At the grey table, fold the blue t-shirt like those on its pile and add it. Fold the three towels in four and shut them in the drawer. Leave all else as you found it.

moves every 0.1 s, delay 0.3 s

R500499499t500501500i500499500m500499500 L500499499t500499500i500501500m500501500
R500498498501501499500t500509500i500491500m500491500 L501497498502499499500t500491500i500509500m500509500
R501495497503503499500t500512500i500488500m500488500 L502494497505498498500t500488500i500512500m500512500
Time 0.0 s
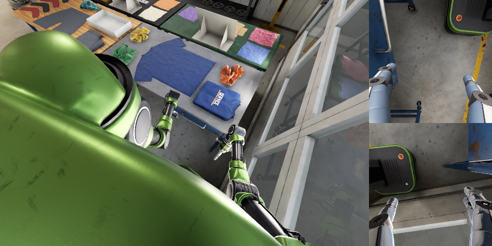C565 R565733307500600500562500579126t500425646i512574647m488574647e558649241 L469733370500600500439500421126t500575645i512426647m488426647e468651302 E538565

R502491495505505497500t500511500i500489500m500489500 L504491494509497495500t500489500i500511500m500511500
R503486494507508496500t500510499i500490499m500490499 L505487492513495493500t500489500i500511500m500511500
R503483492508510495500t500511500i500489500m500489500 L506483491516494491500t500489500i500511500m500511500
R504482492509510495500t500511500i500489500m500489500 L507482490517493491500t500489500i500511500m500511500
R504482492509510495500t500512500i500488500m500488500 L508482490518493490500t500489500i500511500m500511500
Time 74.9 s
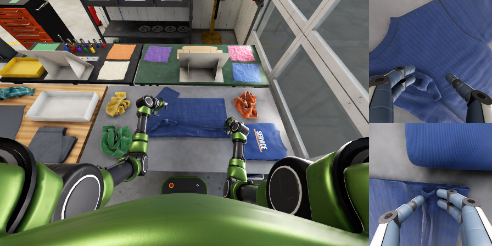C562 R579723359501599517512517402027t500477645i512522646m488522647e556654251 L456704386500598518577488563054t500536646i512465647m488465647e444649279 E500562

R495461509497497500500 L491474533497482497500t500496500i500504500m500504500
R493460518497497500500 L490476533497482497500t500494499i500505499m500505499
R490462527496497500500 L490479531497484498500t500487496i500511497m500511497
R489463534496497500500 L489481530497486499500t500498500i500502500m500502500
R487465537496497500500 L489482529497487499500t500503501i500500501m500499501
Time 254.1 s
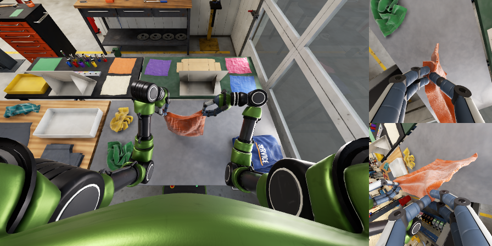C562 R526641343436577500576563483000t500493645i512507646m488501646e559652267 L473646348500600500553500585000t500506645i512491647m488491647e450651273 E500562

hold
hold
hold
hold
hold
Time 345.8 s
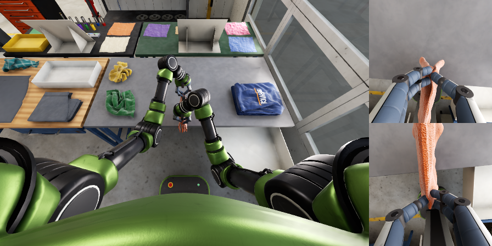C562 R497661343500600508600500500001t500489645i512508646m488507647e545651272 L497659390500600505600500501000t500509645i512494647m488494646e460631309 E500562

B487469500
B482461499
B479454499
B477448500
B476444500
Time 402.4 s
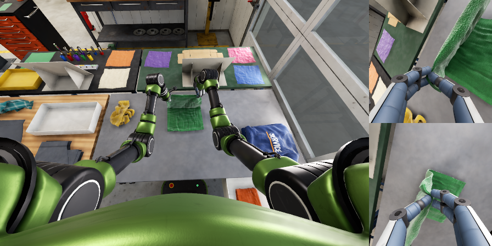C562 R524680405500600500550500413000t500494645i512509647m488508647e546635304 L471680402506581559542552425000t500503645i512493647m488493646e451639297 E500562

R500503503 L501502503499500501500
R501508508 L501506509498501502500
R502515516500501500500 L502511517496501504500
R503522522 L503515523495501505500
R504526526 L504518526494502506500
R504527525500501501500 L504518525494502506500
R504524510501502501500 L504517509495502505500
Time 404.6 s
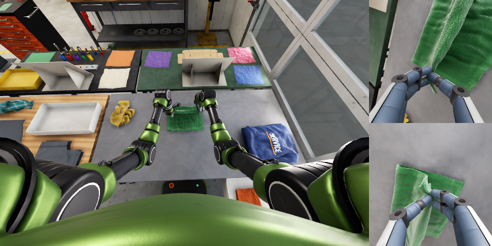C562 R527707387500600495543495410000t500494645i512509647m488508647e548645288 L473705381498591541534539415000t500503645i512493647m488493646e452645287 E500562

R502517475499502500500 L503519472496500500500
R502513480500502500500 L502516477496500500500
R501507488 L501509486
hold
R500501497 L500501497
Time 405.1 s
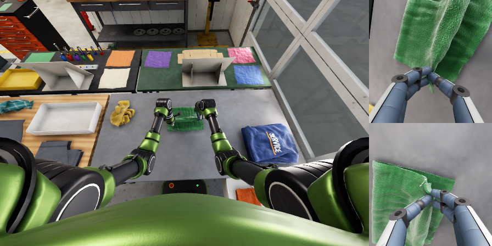C562 R527715376500600493540493409000t500494645i512509647m488508647e550649279 L475714368498593535534534412000t500503645i512493647m488493646e452648279 E500562

hold
hold
hold
R500500497 L500500498499500500500
R500502495501501500500 L500502496498501500500
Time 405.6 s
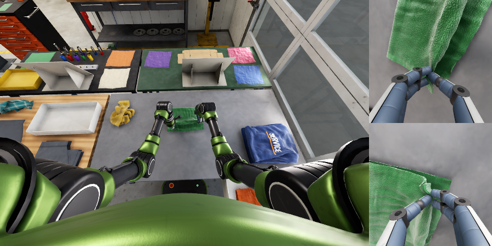C562 R528716374500600493539494408000t500494645i512509647m488508647e550649277 L475716366498594534535532412000t500503645i512493647m488493646e452649278 E500562

R500505493 L500505493497501500500
R500507491502501500500 L500507491496501499500
R500508489 L500508489495500499500
R501508488502501499500 L499508489494500500500
R501507490 L499507491495500500500
R501505492502501500500 L500505493496500500500
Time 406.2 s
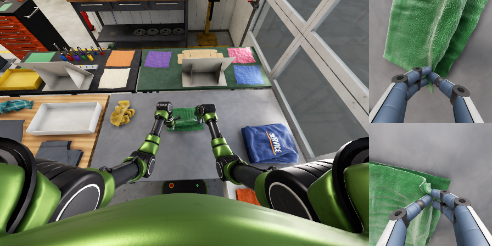C562 R528718372500600494538495408000t500494645i512509647m488508647e550650273 L475718364499595530534529410000t500503645i512493647m488493646e452649278 E500562

R500503495 L500503495
L500501497
R500500499
hold
hold
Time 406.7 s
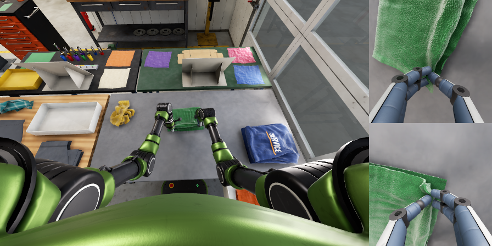C562 R528721369500600497537497407000t500494645i512509647m488508647e551651270 L475721361499597524534523409000t500503645i512493647m488493646e452648279 E500562

R500505499501500500500 L500505499497500500500
R500510499502500500500 L500511500493500500500
R500515499503500500500 L500515501491500500500
R501515500 L500515501491500500500
R501511499502500500500 L499511500493500500500
L499505499
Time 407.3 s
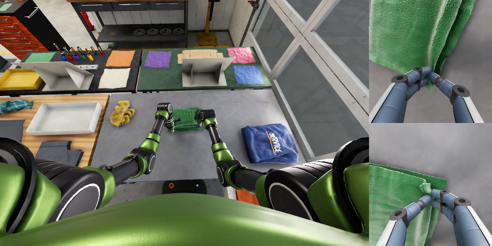C562 R528724369500600498537498407000t500494645i512509647m488508647e551651270 L475724361500598518534517408000t500503645i512494647m488493646e452646284 E500562

hold
hold
hold
hold
R500500500
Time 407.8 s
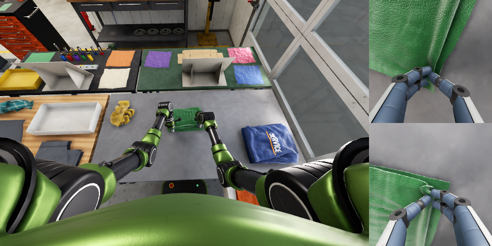C562 R528727369500600500538500407000t500494645i512509647m488508647e551652269 L475727361500599512534512407000t500503645i512494647m488493646e453644289 E500562

R500501500 L500500499
L500500499
hold
L500501499
R500500499
R500501499
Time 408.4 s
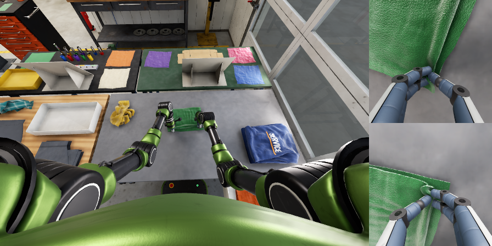C562 R528727369500600500538500407000t500494645i512509647m488508647e551652270 L475727361500599512534512407000t500503645i512494647m488493646e453644289 E500562

hold
hold
L500499499
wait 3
Rt500524486i500480490m500481490 Lt500477486i500519490m500517492
R501500498t500514492i500488494m500489494 L500500498t500487492i500511494m500510495
R501500496t500496498i500503498m500504498 L501500497t500504498i500498498m500498499
R501499495t500484500i500513499m500514500 L501500496t500515501i500489500m500490501
R502499495t500482501i500514500m500515501 L501500495t500517501i500487500m500488501
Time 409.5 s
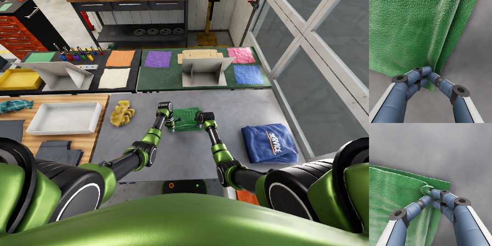C562 R528727369500600500538500407000t500493645i512509647m488508647e551652270 L475727361500599512534512407000t500503645i512494647m488492646e453644289 E500562

R502499495t500482502m500513501 L501500495t500516501i500487501m500490501
R502499495t500493500i500506500m500506500 L501500495t500506501i500494501m500496501
R501499495t500499500i500501500m500502500 L501500496t500501500i500499500
R501500496 L501500496t500498500i500501500
R501500496m500499500 Lm500501500
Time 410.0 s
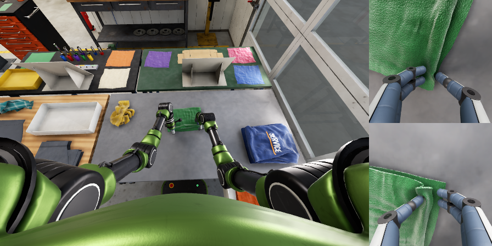C562 R529727367500600500537500407031t500474645i512523647m488523647e551652268 L475728359500599512534512407023t500521645i512481646m488481646e453645287 E500562

R501501496 L501500498t500499500
R501501496 L500501499
R501502497
hold
Rt500501500
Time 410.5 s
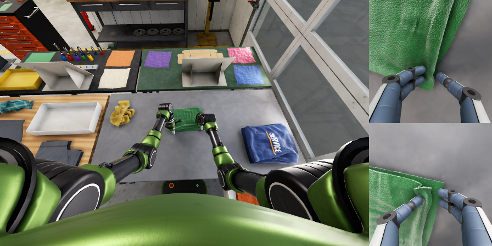C562 R529728365500600500537500407030t500476645i512522646m488523647e552652266 L476728358500599512534512407021t500519645i512481646m488482647e453645287 E500562

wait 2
R500496499 L500496499501499500500m500500499
R500492499 L500492499502499500500
R500486499 L500486498503498500500
R500481499 L500481498504498499500
R499478499 L500479498505497499500
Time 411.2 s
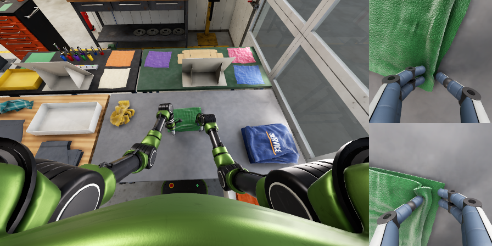C562 R529728365500600500537500407029t500476645i512522646m488522647e552652266 L476728358499599513535512407020t500519645i512482646m488482646e453646286 E500562

R499477499 L500478499506497499500
R499477499 L500478498505497500500
R500478500 L500478499505497500500
R500481500 L500481499504497500500
R500485500 L500485499504498500500
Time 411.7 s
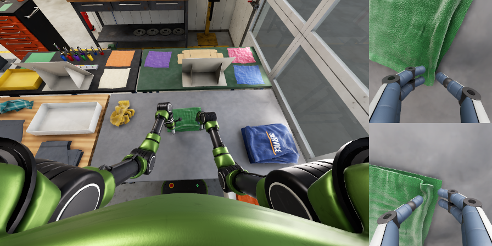C562 R529720365500600500537500407029t500477645i512522646m488522647e552653264 L476720358500598519538518409021t500519645i512482646m488482646e452648279 E500562

R500491499 L500491498
R500495499
L500498499
hold
hold
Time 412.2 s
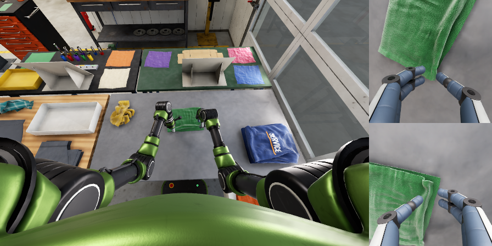C562 R529714365500600500537500407029t500477645i512522646m488522647e552653264 L476713358499597524541523412021t500519645i512482646m488482646e451650276 E500562

hold
R497497497500496500500t500496500i500504500m500504500 L499496504499496499500t500505500i500495500m500495500
R493494494500492500500 L498493509498492497500t500508500i500492500m500492500
R489490491500486500500m500503500 L497488517497486495500i500493500
R486487489500482500500 L496485522497481494500
R484485487500480500500 L495481526496478493500
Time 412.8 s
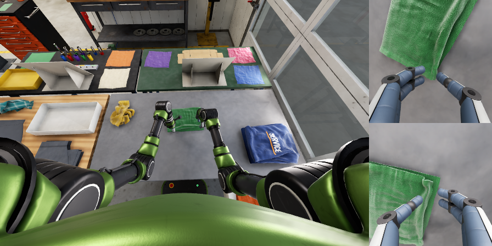C562 R528713365500600500541500409033t500474645i512525646m488525647e552653264 L475712360499597524544522413027t500523645i512478646m488479646e451649277 E500562

R483484486500479500500 L495481526496477493500
R483484486500478500500 L495480527496477493500
R482483486500478500500 L495481526496477493500
R481484486500478500500 L495481526496477493500
R480483486500478500500 L497481525496477493500
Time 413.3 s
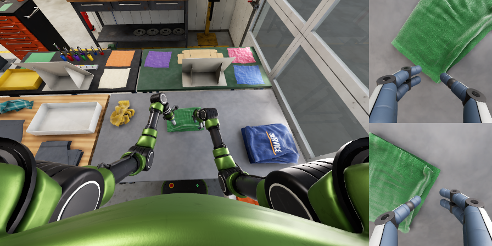C562 R522707360500600500565500424036t500473645i512526646m488526647e552653262 L474705370502598518570512430036t500527645i512474646m488474646e450646286 E500562

R477484485499478499500 L502482522495478494500
R472483484499477499500 L507483518495478495500
R468484484499476498500 L513484513494478496500
R465484483499476498500 L516486510494478496500
R463484483499476498500 L519487508493479496500
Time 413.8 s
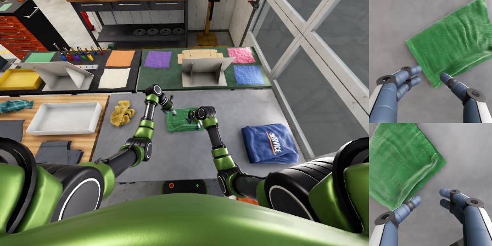C562 R513700354501600500586499449036t500473645i512526646m488526647e551653262 L474698380506599512590500456036t500527645i512474646m488474646e448641295 E500562

R462484483499476498500 L520487507493479496500
R462484483499476498500 L521487507493480497500
R463485483498476497500 L519487507494480497500
R468486485499480498500 L517489506495483497500
R476489488499484498500 L513491504496486498500
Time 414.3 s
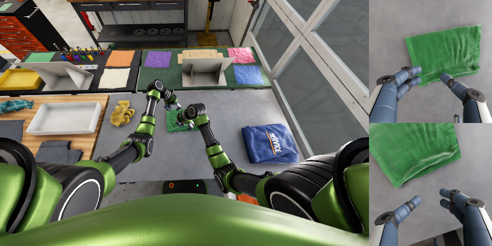C562 R497694347505600500598495482036t500473645i512526646m488526647e547652266 L481693384509600504599492487036t500527645i512474646m488474646e450639298 E500562

R485493493 L508494502
L504497500499496499500
hold
R500499499
hold
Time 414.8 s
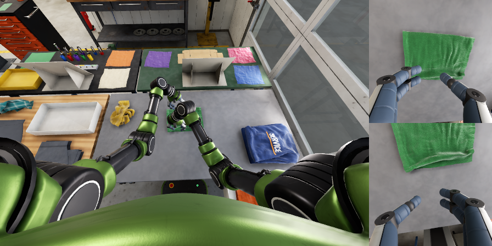C562 R488690343508600501600492503036t500473645i512526646m488526647e543651270 L486689386511599500599489505036t500527645i512474646m488474646e452638299 E500562

L500499499
B503503501
R501499499500499500500 B512512503
B523523505
B532531507
B535534508
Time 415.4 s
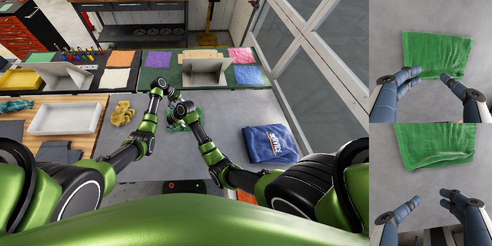C562 R487689344507600501600493503036t500473645i512526646m488526647e541651271 L486689387511599501599489506036t500527645i512474646m488474646e450638301 E500562

B532532508
B523524506
B511511503
hold
hold
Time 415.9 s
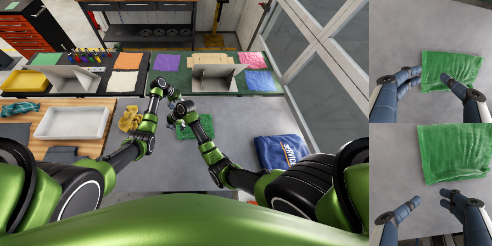C562 R489690341508600500600492504036t500473645i512526646m488526647e546650266 L488690385512599500599488506036t500527645i512474646m488474646e455638296 E500562

R504499497
hold
hold
hold
hold
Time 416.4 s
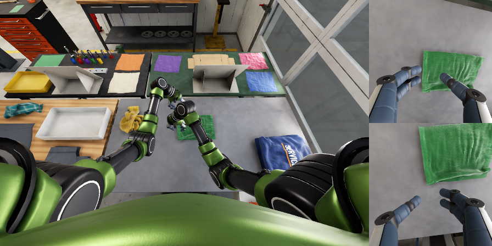C562 R487689344507600501600493504036t500473645i512526646m488526647e541651271 L486689387511599501599489505036t500527645i512474646m488474646e450638301 E500562

hold
hold
hold
hold
hold
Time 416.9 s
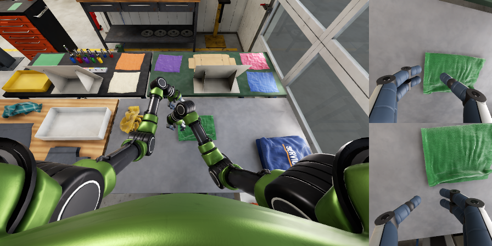C562 R488689343508600500600492504036t500473645i512526646m488526647e543651270 L486689386511599500599489506036t500527645i512474646m488474646e452639299 E500562

hold
R500503499e500503501 L500502499e500502501
R500509498e500510501 L500509498e500509501
R501518498e500518501 L501518498e500518501
R501526498e500524501 L501526498e500523501
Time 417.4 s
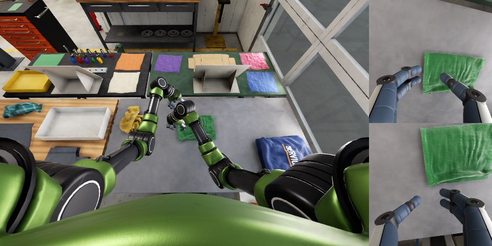C562 R488690343508600500600492504036t500473645i512526646m488526647e543651269 L486690386511599500599489506036t500527645i512474646m488474646e452638299 E500562

R501532499e500526500 L500531499e500525502
R500530500e500526501 L500530499e500525502
R500528499e500526501 L500528499e500525502
R500525499e499526501 L500525499e500525502
R500525498e500526501 L500525499e500525502
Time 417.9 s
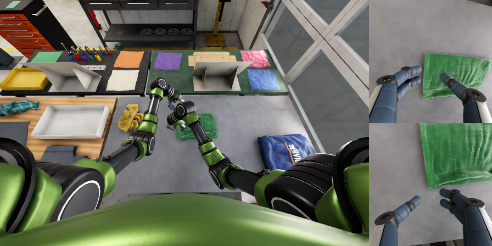C562 R488691343508600500600492504036t500473645i512526646m488526647e543651269 L486691386511599500599489505036t500527645i512474646m488474646e452638299 E500562

R500525499e499526501 L500524499e500525502
R500524499e499526502 L500523499e500525502
R500519499e499526503 L500519499e500525502
R501511499 Le500517502
hold
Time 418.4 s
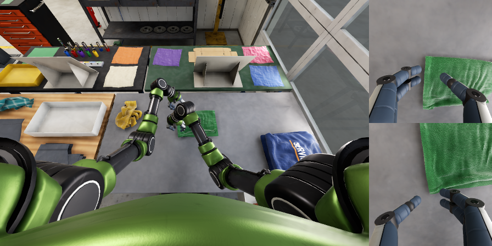C562 R488691343508600500600492504036t500473645i512526646m488526647e543651270 L486691386511599500599489506036t500527645i512474646m488474646e452638299 E500562

hold
hold
R500500499
hold
hold
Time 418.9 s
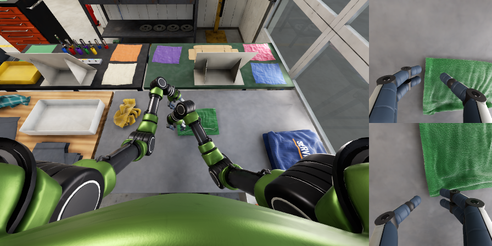C562 R488689343508600500600492504036t500473645i512526646m488526647e543651270 L486689386511599500599489506036t500527645i512474646m488474646e452638299 E500562

R501504499 L501504499
R503509500500499499500 L502509499
R505515500500499498500 L503516499500499500500
R507520500500498498500 L503520499
R507523500500498498500 L504523499500499499500
R507524500500498498500 L504524499500499499500
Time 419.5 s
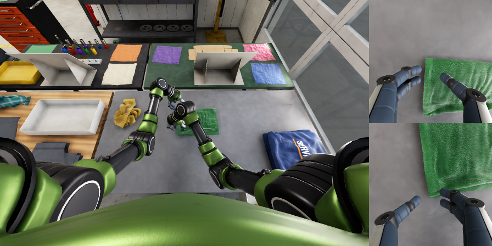C562 R489692343509600500600491505036t500473645i512526646m488526647e543651270 L487692386511599500599489506036t500527645i512474646m488474646e452638299 E500562

R506521500500498498500 L503521499
R505517500500499498500 L502516499500499500500
L502509499
R502504499
hold
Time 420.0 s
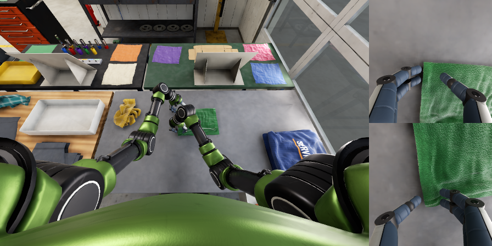C562 R491701343512599500599488508036t500473645i512526646m488526647e544651269 L488701386512599500599488507036t500527645i512474646m488474646e452638300 E500562

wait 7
R500500499 L500500499
R500502499 L500501499
R501503499 L500502499
R501504499 L500502499
R501504499 L501503499
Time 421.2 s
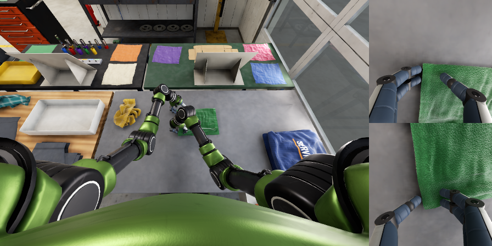C562 R492703343512599500599488507036t500473645i512526646m488526647e544651269 L488703386512599500599488508036t500527645i512474646m488474646e452638300 E500562

R501504499 L501503499
R501504499 L501503499
R501504499 L501503499
hold
Lm500500501
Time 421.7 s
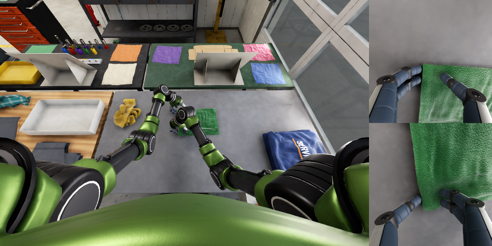C562 R492704344512599500599488507036t500473645i512526646m488526647e544651269 L488704387512599500599488508036t500527645i512474646m488474646e453638300 E500562

Rt500499501
L500503499i500500501
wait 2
Rt500504500i500495500m500495500 L501503499t500495500i500504500m500504500
R503504499 L502503499
R504503499 L504503499i500504500m500504500
R505502499t500504500i500495500m500495500 L505502499t500495500i500504500m500504500
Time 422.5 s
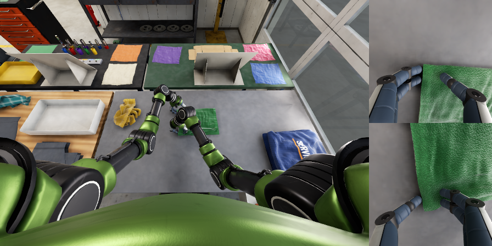C562 R492704344512599501599488507035t500474645i512526646m488526647e544651270 L488704387512599500599488508035t500527645i512475646m488475646e453637301 E500562

R506502499t500504500m500495500 L505502499t500495500i500504500m500504500
R506502499t500504500i500496500 L505501499t500496500m500504500
R505502499t500504500i500496500m500496500 L504501499t500496500i500504500m500504500
R505502499t500504501i500496501m500496501 L504502499t500496501i500504501m500504501
R505502499t500504501i500497501m500496501 L504502499t500496501m500504501
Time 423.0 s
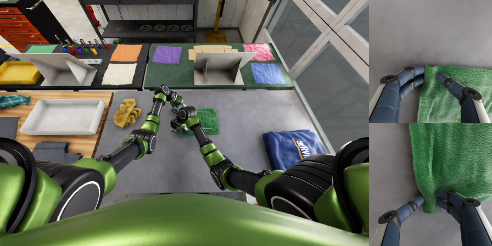C562 R493704344512599501599488507022t500480645i512519646m488518646e545651269 L490704387512599500599488508021t500519645i512481646m488480646e453637301 E500562

R505502499t500505500i500497501 L505502499t500496500i500504500m500504500
R505503500t500506499i500496500m500496500 L505502499t500495500i500505500m500505500
R506503500t500506499i500496500m500496500 L505502499t500495500i500505500m500506500
Rt500506499i500496500m500496500 L504502499i500505500
R504502499t500501500i500496501 Lt500499500i500506500m500507500
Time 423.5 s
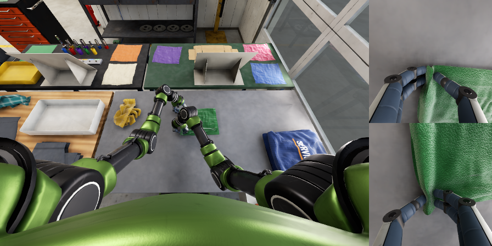C562 R495704344512599501599488507011t500484646i512513646m488512646e545651269 L492704387512599500599488508011t500513645i512485647m488485647e454637302 E500562

Ri500496500m500496500 Lt500500499i500507499m500508499
R502503499i500495500 Li500508499m500508499
Ri500495500m500496501 Li500508498m500509498
Ri500495500 Lt500498500i500508499m500503499
Ri500500499m500495500 Lt500498500i500508499
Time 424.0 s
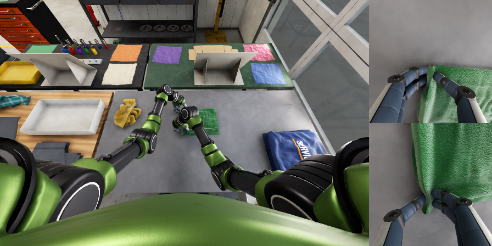C562 R496704344512599501599488507009t500483647i512509647m488509646e546651268 L493704387512599500599488508009t500515646i512488648m488489648e454637302 E500562

Rt500510496i500494497m500495498 Lt500496498i500504498m500505498
Rt500520491i500487494m500488494 Lt500485494i500512495m500514495
Rt500528485i500480490m500482490 Lt500477488i500518490m500521490
Rt500528485i500479490m500481490 Lt500473485i500522488m500523488
Rt500527486 Lt500474486i500521489
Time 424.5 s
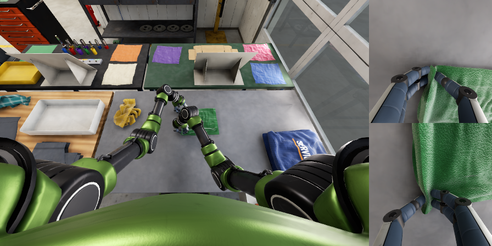C562 R496704345512599501599488507007t500484646i512508646m488507646e545651268 L493704387512599500599488508007t500515646i512491648m488491648e454637302 E500562

Ri500481491 Lm500522489
R501500499 L500499499
R502497498500500501500 L501496499500500501500
R503491498500500502500 L502490499500500502500
R504486498499500503500 L504484499500501502500
R504481498499501503500 L504479499500501503500
R504479499500501503500 L505478500500501503500
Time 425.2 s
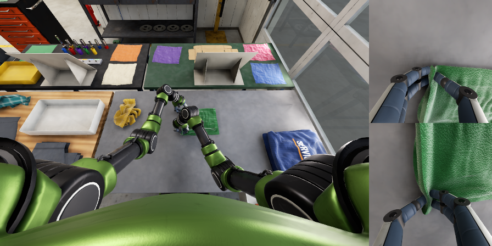C562 R497703344512599501599488507004t500486645i512506646m488507646e546652267 L493703387511599500599489508004t500514645i512492647m488492647e455637301 E500562

R504481498500501503500 L504480500
R503485498 L503484500500501502500
R502490499 L502489499
hold
hold
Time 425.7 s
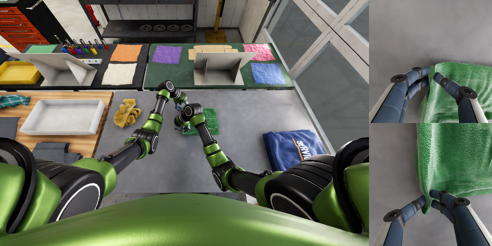C562 R498695344507600500600493506004t500486645i512506646m488507646e547652267 L495695387508600500599492506004t500514645i512492647m488493647e456637301 E500562

hold
R502494498501501501500 L502494499501500501500
R504488497 L505488498
R508480496502501502500 L510480497502500502500
R510475495502501502500 L514475496502501502500
R512471495503502502500 L516471496503501502500
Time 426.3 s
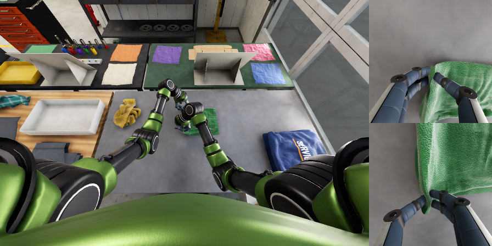C562 R499693344507600500600493506004t500486645i512506646m488507646e547652266 L495693387507600500600493506004t500514645i512492647m488493647e456637301 E500562

R512470495503502502500 L516469496503501502500
R513469495503502503500 L516469495502501502500
R512469495503502503500 L516469495502501502500
R512469495503502502500 L516469495502501503500
R512470495503502502500 L516470496503501503500
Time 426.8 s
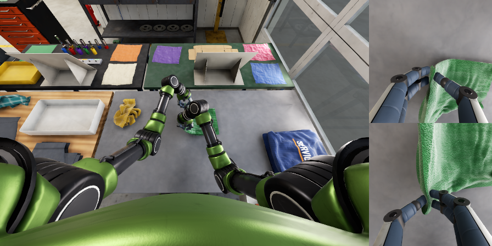C562 R503682342504600504600496503004t500486645i512506646m488507646e549653264 L501682386504600504600496505004t500514645i512492647m488493647e459637300 E500562

R510474495502501502500 L514474496502501502500
R508480496502501502500 L510480497502501501500
R504488497 L506487498
R502494498
hold
